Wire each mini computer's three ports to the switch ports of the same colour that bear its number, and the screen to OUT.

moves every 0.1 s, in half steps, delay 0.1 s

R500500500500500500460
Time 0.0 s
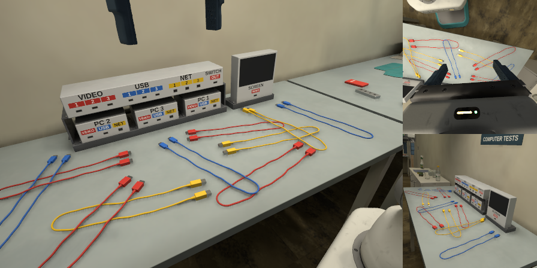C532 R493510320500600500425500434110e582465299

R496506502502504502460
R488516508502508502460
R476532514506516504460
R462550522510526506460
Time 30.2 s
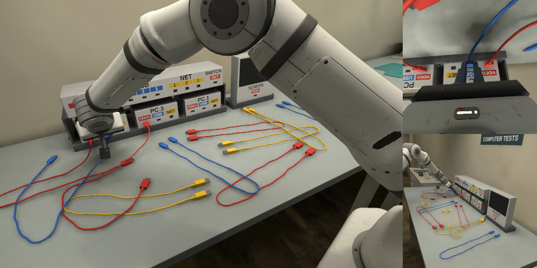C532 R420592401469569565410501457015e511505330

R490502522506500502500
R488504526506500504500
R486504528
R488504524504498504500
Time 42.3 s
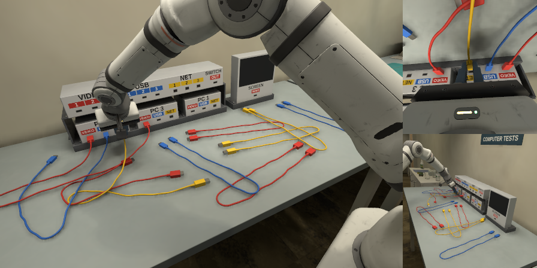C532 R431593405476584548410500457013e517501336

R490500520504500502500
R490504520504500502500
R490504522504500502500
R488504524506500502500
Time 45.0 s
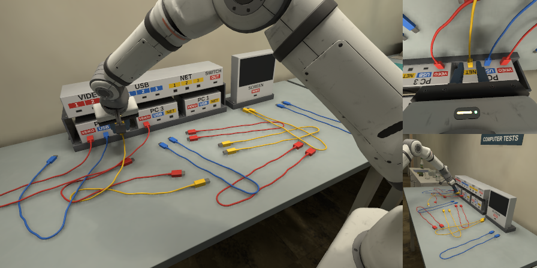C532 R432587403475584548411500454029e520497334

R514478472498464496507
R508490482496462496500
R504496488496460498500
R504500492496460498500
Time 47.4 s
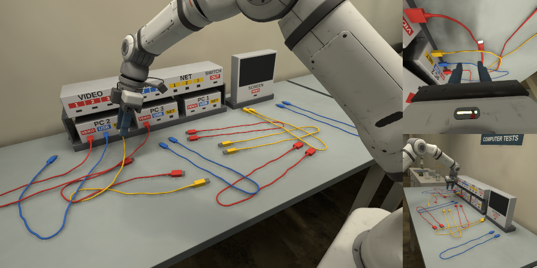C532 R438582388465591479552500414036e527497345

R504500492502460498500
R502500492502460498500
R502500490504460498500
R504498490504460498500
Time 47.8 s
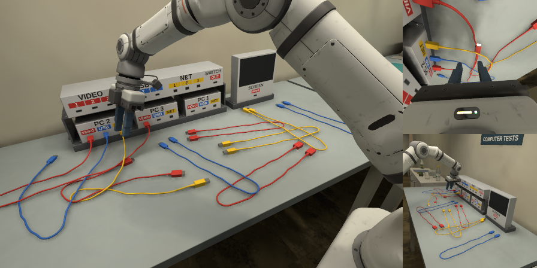C532 R439582386473592472573500432036e524501347

R504500490502460498500
R504504490502462498500
R502510490504462498500
R502518488504462498500
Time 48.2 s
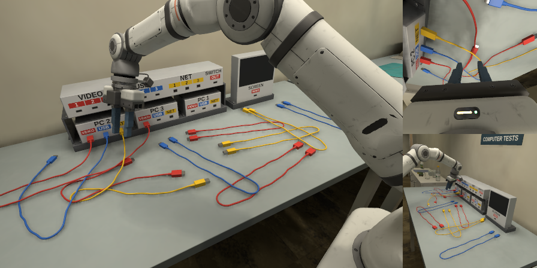C532 R440582384483593468589501454036e521505348

R502526488502470498500
R502534490502482500500
R500530494
R500518496500498500500
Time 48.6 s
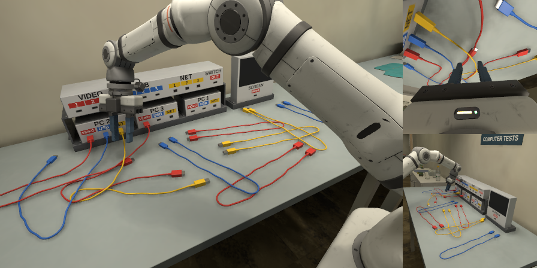C532 R440587382491594467597500474036e517509348

hold
hold
hold
hold
R502504502500504500500
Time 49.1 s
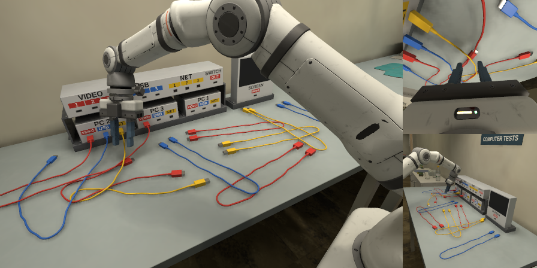C532 R440589382491594467597500475036e517510348

R506510506500508500500
R512520508500514500500
R514528510500516500500
R512530508500514500500
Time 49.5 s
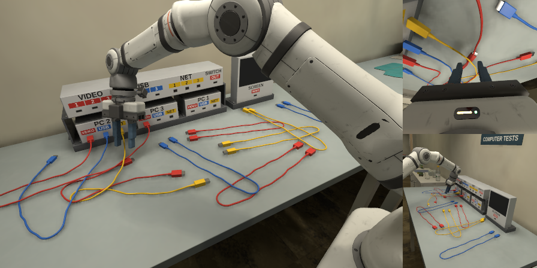C532 R441591383489594467595500470036e518509348

R508530506500508500500
R504528502
R500524500
hold
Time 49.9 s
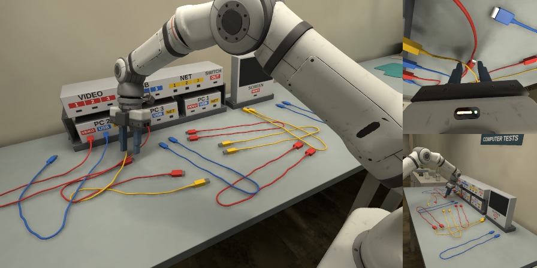C532 R443598384487594468593500463036e518509349

R500506498
hold
R502500498500502498464
hold
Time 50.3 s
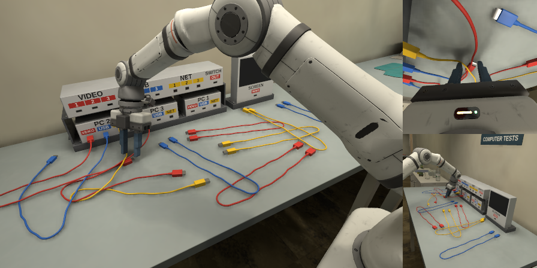C532 R443599384487594468593500463036e518510349

R500500500500500500500
hold
hold
hold
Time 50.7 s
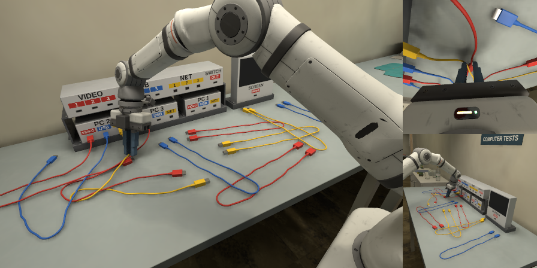C532 R443599384487594468593500463009e518510349

hold
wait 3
R502500498500500500527
hold
hold
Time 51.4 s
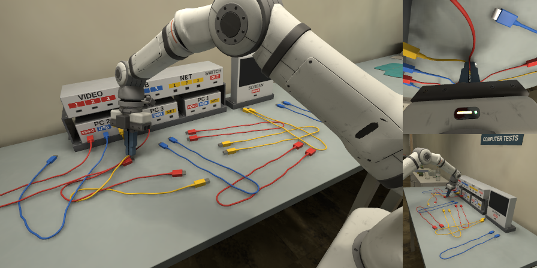C532 R443599384487594468593500463003e518510349

hold
hold
hold
R500492500
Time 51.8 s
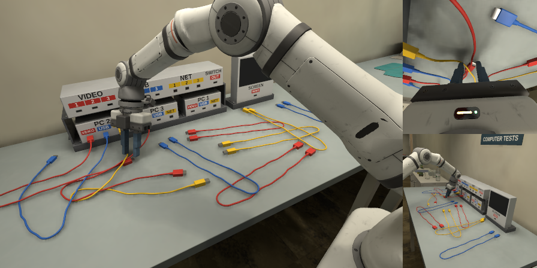C532 R443599384487594468593500463029e518510349

R500478502
R500462504
R502452508
R504450510
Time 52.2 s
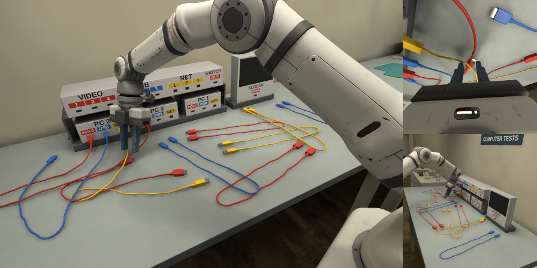C532 R443594384487594468593500463029e519508349

R506458510
R504472508
R502486504
R500494502
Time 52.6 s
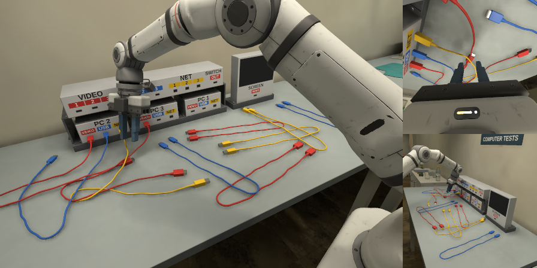C532 R444587386487594468593500463029e521506349

hold
R500500500
hold
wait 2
R500498498500506500500
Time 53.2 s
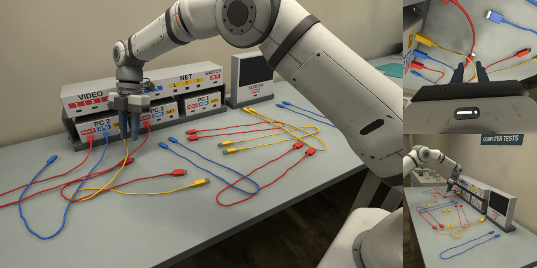C532 R444587386487594468593500463029e521506349

R500498498500514500500
R498498498498524500500
R498498498498532500500
R496498496498538500500
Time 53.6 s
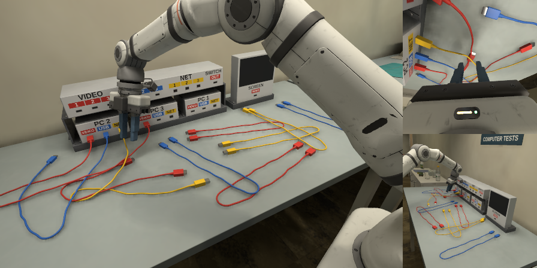C532 R443587386484594469588500452029e522505348

R498496494498540502500
R496496494498540502500
R498498496498540502500
R496498496498540502500
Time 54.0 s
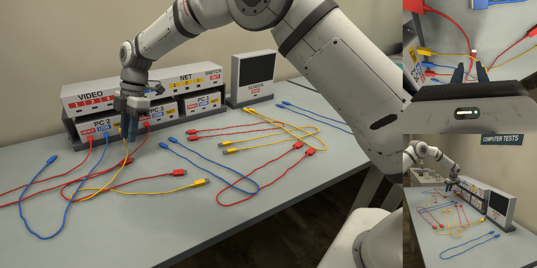C532 R443586385475593474572500430029e525500346

R498498496500540502500
R496496496500540502500
R496496494500540502500
R496498494498540502500
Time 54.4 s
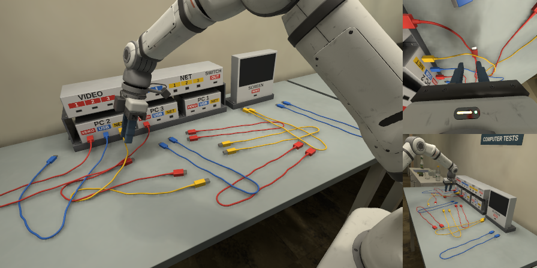C532 R442586384467593482549500413029e528495343

R498498494498540502500
R498496494498540502500
R496496496500540502500
R496496496500540502500
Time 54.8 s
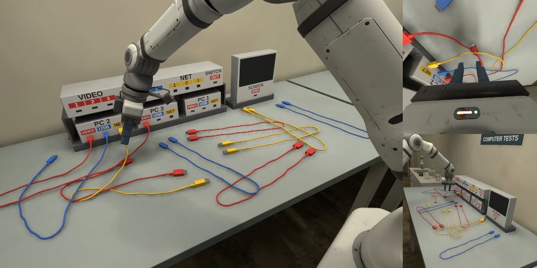C532 R441585383462592491523499403029e530491339

R496498496500540502500
R498498494500540502500
R498498494500540502500
R496498496500540502500
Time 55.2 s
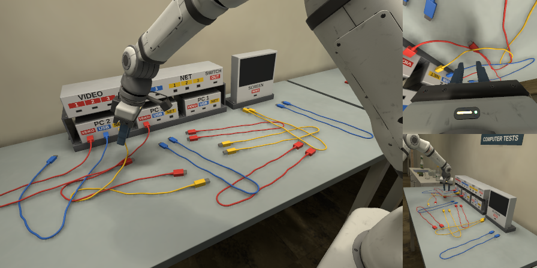C532 R441585382460591502495500400029e531488335

R496496496502540502500
R496498496502540502500
R496498494500540502500
R496498494500542502500
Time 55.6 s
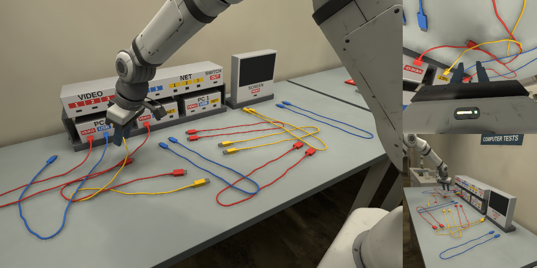C532 R440585381460591514467500405029e532486331

R498496496500542502500
R498496496502540502500
R496496496502540502500
R496498494502540502500
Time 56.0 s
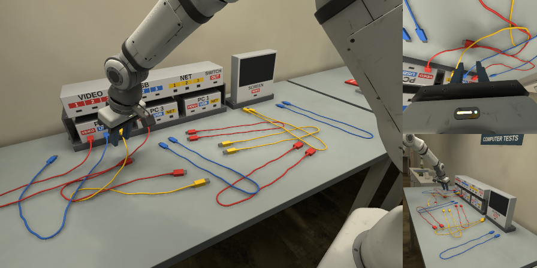C532 R439584381465590525442500418029e531485328

R496498494502542502500
R498498496502542502500
R496498496502542502500
R496498496502540502500
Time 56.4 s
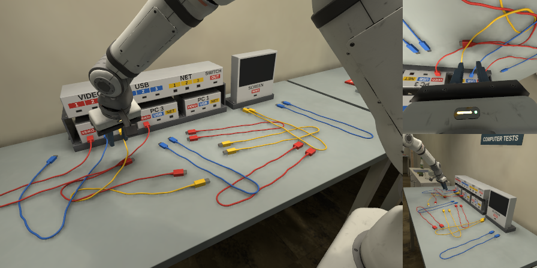C532 R438584380472589535422500438029e528486325

R496498494502540502500
R498498494502542502500
R498498494502542502500
R496498496502540502500
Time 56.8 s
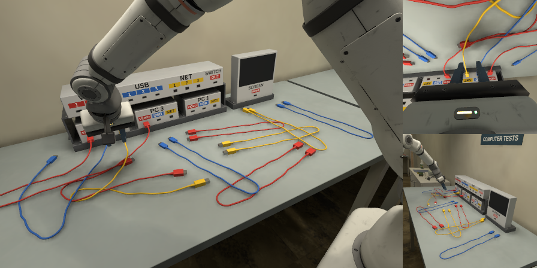C532 R438583379483588543407500463029e525488322

R496498496502540500500
R498498496502540500500
R498498496502540500500
R496498496502540500500
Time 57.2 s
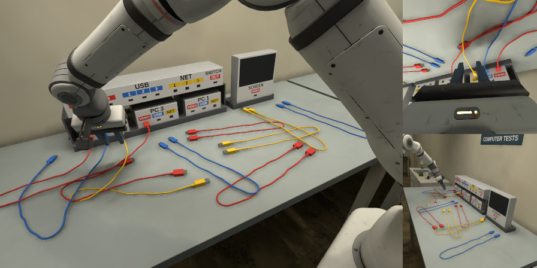C532 R437583378495588548400500490029e520492321

R496498496502540500500
R496498496502540500500
R498498494502540500500
R498498494502540500500
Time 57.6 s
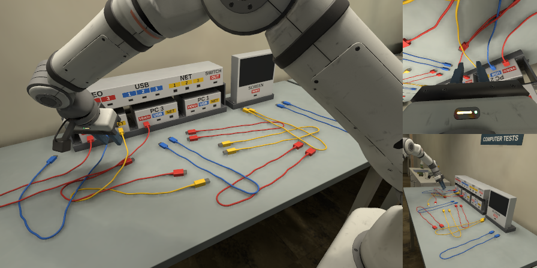C532 R436583377509587548402500518029e514497321

R496498494502540500500
R496498496502540498500
R498498496502540498500
R498498496502540498500
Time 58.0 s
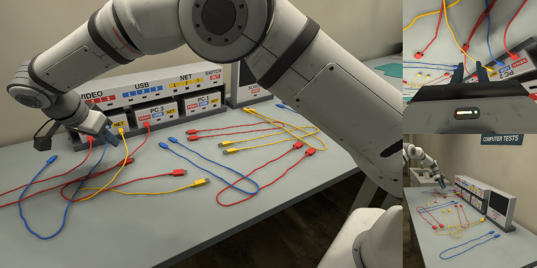C532 R435582376523586545411500545029e508505322

R498498496502540500500
R498500496502540498500
R498504496502540498500
R500512496502540498500
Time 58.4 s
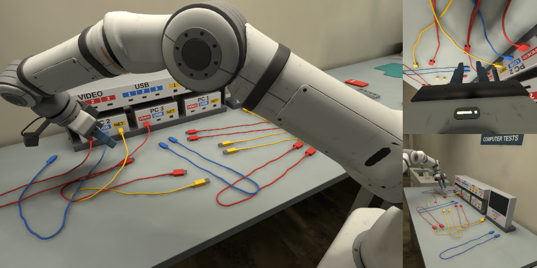C532 R435582375535586538427500568029e502514324

R500522498502536498500
R502530502502524498500
R504534502500512500500
R504522502500506500500
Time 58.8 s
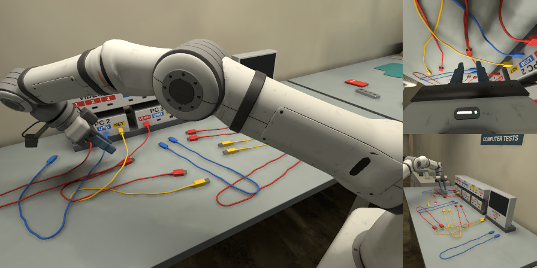C532 R435587375544585530443500582029e497526327

R504510500
R500504500
hold
hold
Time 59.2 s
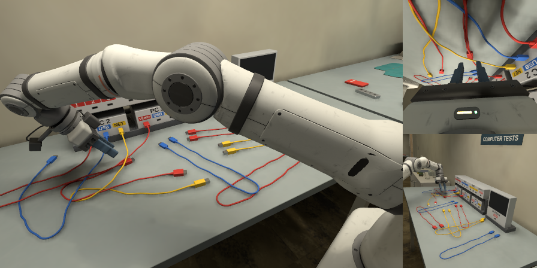C532 R435589375544585529445500583029e496527328

hold
R506508504500498500500
R514518510
R520530516500496500500
R522536518
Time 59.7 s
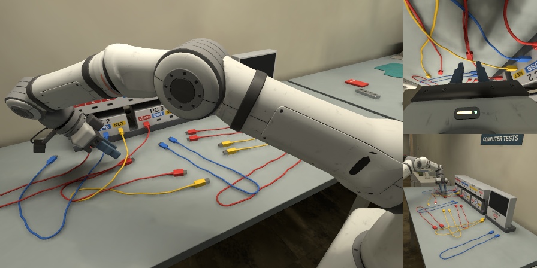C532 R437592376544585530444500583029e497526328

R516536514
R510534508
R504530502500498500500
R502524500
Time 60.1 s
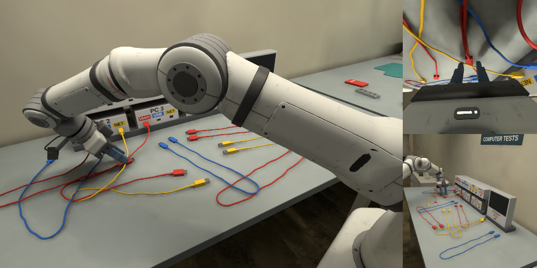C532 R440599379544585530443500582029e498524329

hold
R498508498
hold
R500500498500500502471
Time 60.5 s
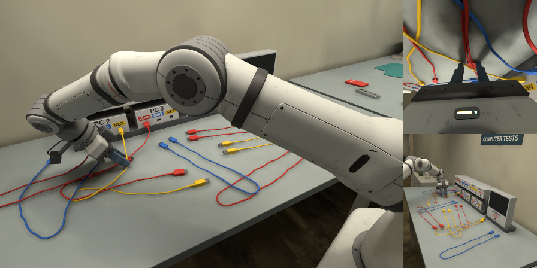C532 R440601379543585531442500581029e498525330

hold
hold
hold
hold
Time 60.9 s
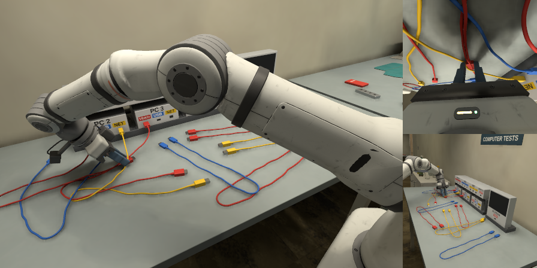C532 R440601379543585531442499581018e498524329

hold
R500502500
hold
hold
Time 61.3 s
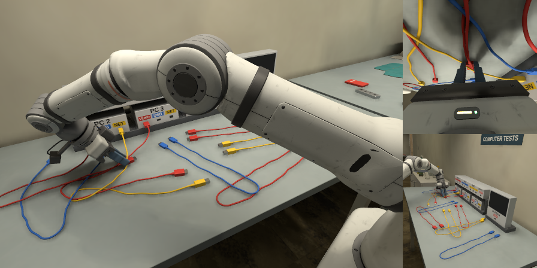C532 R440601379543585531442500581018e498524329

hold
hold
R490500492498500504500
R478496484494500506500
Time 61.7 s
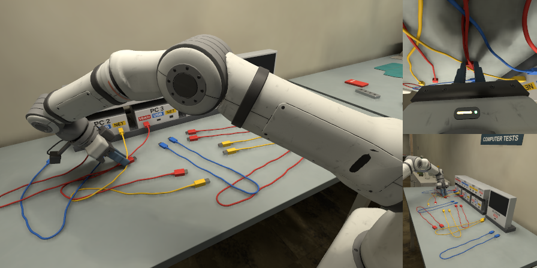C532 R440601378543585531442500581018e498525329

R466490474492500510500
R462488472492502510500
R462474472492502510500
R466466470492498508500
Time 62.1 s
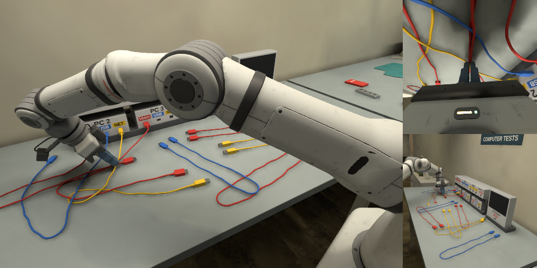C532 R433599375537589527442499582003e497526328

R470456478494490506500
R472450486498482502500
R474450498500472500500
R476458508498464498500
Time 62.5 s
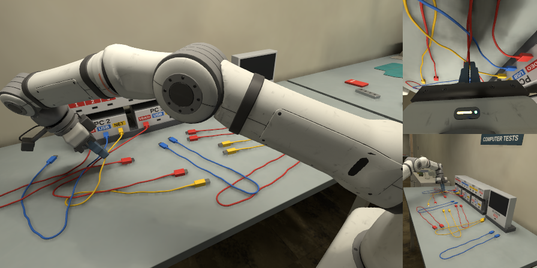C532 R429591375533590529435499576003e496527328

R478462516498460498500
R480468522500460500500
R482470524502460500500
R486468524504460500500
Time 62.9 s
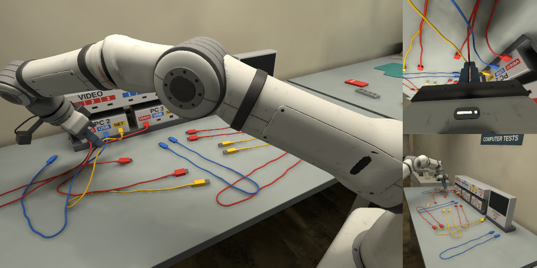C532 R425584379526589537418500557003e497525327

R490470522504458500500
R494470520504458500500
R498470514502460500500
R500472510502462500500
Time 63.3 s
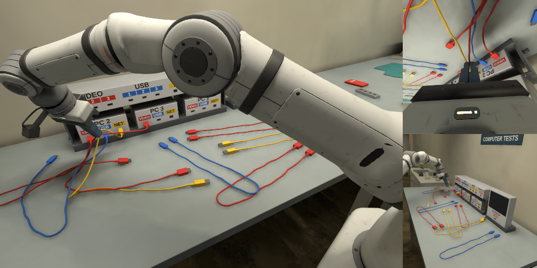C532 R424579384515588545405500532003e501517327

R502472504504460500500
R504470498504460500500
R508470492504460500500
R510470488504460500500
